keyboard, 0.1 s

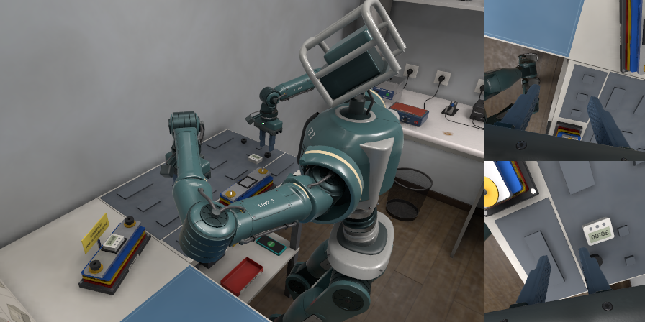R 111 746 1293, 0 100 -1, -67 0 74, 38. L -125 599 766, 0 100 0, -79 0 61, 63. Base. Camera 849, 1 54 84, 100 -2 0

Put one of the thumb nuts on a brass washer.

R> d2 w13 q8
